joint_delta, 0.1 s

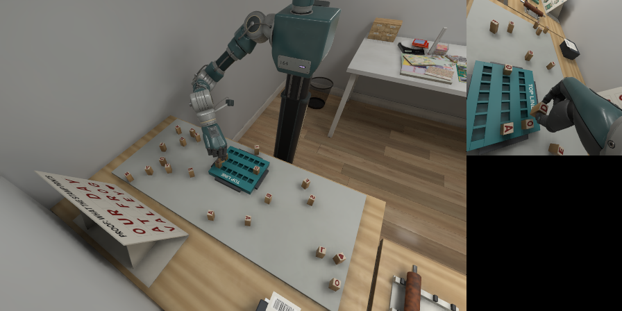R joints 30 40 -33 110 60 -74 -15, 498 -97 940, 0 -1 -100, 56 83 -1, 6, tips 15 31 124, 15 61 125, 7 44 63, -10 41 57, -22 41 52. Torso joints 765. Base. Camera 949 267 1572, -56 -38 -74, -52 85 -4

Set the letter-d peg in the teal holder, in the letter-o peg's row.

R561430428408596476291494t501512497i502489496m500501500r499501499l500500500
